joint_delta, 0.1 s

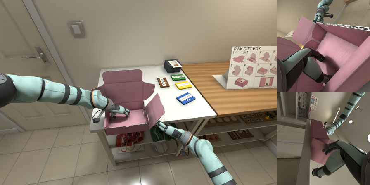R joints -9 23 -6 110 124 -37 -130, 430 -188 890, 91 23 -34, 1 82 57, 60, tips 13 3 104, 18 75 105, 3 75 106. L joints 100 36 -122 84 -18 17 88, 509 30 875, 18 -2 -98, -1 100 -2, 57, tips 10 -7 104, 17 -76 105, 3 -76 105. Torso joints 277. Base. Head -8 38. Camera 121 -13 1411, 73 -11 -68, -14 -99 1

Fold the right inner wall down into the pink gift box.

R547586470490526473606501t500501500i500500500m499502500 L493489493488499500501505t502505500i501499500m500500500 B500500500
